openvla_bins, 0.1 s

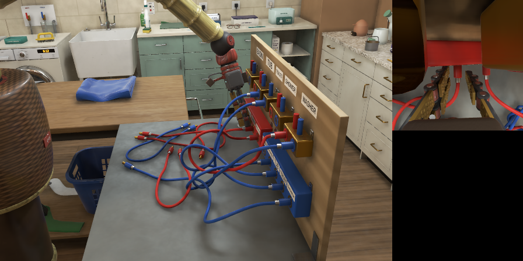R 173 -36 1275, 30 94 15, 6 14 -99, 31. Base. Camera 664, -4 -90 -44

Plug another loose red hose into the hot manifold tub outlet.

126 114 126 130 127 128 60 128 128 128
